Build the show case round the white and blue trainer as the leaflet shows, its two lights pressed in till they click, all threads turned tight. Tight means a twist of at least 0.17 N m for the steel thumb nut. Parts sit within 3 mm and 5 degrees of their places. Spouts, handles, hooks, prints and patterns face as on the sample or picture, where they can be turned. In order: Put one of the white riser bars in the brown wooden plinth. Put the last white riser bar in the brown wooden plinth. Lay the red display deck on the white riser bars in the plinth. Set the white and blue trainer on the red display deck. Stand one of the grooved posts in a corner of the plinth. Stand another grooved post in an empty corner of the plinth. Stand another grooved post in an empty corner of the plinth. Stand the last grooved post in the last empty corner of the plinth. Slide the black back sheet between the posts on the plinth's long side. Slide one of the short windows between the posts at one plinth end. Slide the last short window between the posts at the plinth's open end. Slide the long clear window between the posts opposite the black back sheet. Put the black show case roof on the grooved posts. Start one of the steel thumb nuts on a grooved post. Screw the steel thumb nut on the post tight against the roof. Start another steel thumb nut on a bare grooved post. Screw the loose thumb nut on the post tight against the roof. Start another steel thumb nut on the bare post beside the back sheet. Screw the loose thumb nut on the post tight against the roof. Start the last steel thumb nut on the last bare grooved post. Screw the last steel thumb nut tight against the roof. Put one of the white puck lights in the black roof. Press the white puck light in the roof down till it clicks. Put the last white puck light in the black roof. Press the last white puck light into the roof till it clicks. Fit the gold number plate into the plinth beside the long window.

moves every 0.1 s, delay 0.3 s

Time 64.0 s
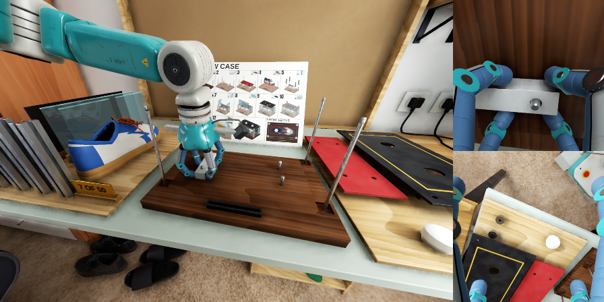C528 R608498246500600500413500550126t500427623i572500623m500572623r428500623e633448179 L487554322502599512554509416043t500528622i528500623m500471623r471500623e417486328 E530529

L500456500t500499500r501500500e500474501
L500456499e498473501
L500456499
L500456499
R499497500500500500500 L500455499
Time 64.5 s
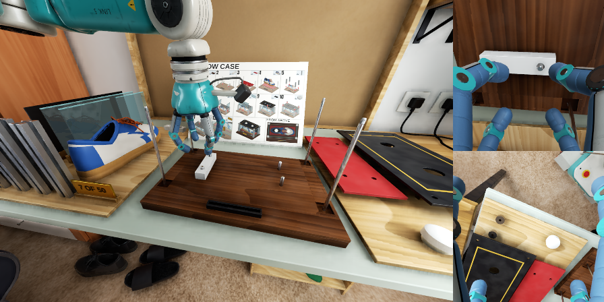C528 R608498246500600500413500550126t500427623i572500623m500572623r428500623e633448179 L487538322502599512554509416050t500532623i531500623m500469623r468500623e416476328 E530529

L499456500
L498457503
L495460508500500499500
R500499499 L488469522500501498500
L481480535500501498500e477491490
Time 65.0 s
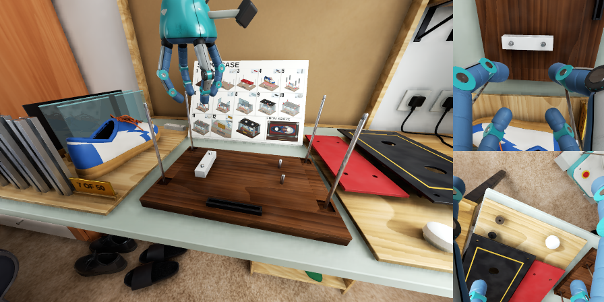C528 R608497246500600500413500550126t500427623i572500623m500572623r428500623e633448179 L487510322502599512554510416050t500532623i531500623m500469623r468500623e415462328 E530529

L477492542500501498500
L476498546500502497500
L475501547500502497500
L475500547501502497500
L475500547501502497500
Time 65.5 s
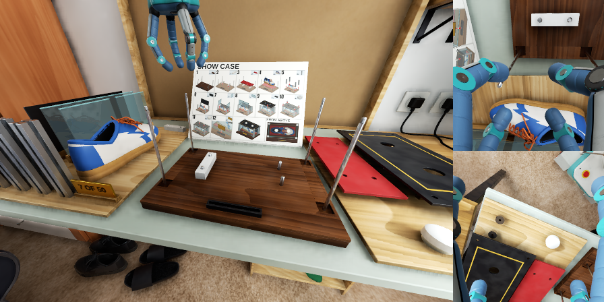C528 R608498246500600500413500550126t500427623i572500623m500572623r428500623e633448179 L478500339506599512553507415050t500532623i531500623m500469623r468500623e406457323 E530529

L475500546500502497500
L475501546500502497500
L476501546500502497500
L476501545501502497500
L476500545501502497500
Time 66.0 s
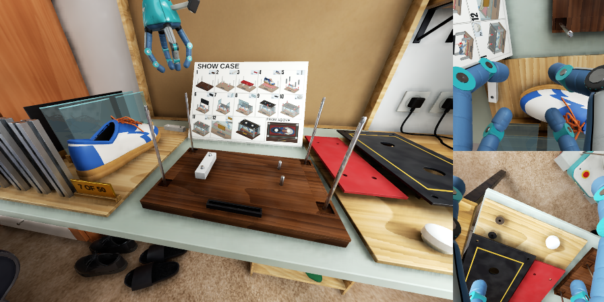C528 R608498246500600500413500550126t500427623i572500623m500572623r428500623e633448179 L466500363512599511550504413050t500532623i531500623m500469623r468500623e399460320 E530529

L476500546500502497500
L477502545500502497500
L479512540
L482523532501501499500
L488532520501501499500
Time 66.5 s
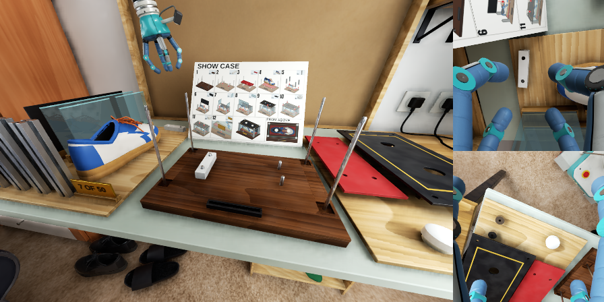C528 R608498246500600500413500550126t500427623i572500623m500572623r428500623e633448179 L452501391519598510546500411050t500532623i531500623m500469623r468500623e405463324 E530529

L495538508
L498541502
L499541500
L500542499
L500541499
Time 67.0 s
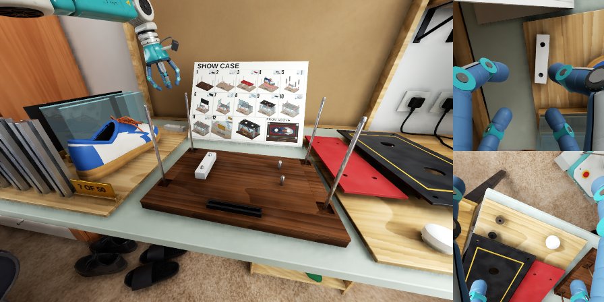C528 R608498246500600500413500550126t500427623i572500623m500572623r428500623e633448179 L446518403521597510545499411050t500532623i531500623m500469623r468500623e416470328 E530529

L499541499
L499539499
L499532499
L500521499
L500510499
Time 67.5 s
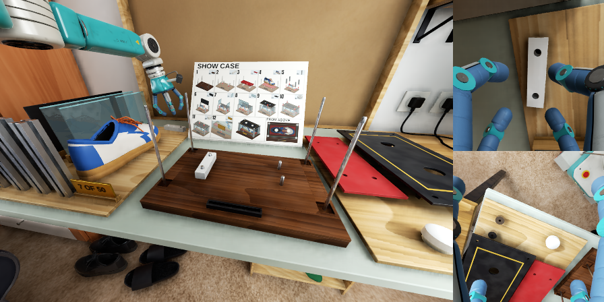C528 R608498246500600500413500550126t500427623i572500623m500572623r428500623e633448179 L446539403521597510545499411050t500532623i531500623m500469623r468500623e416481328 E530529

hold
hold
hold
hold
hold
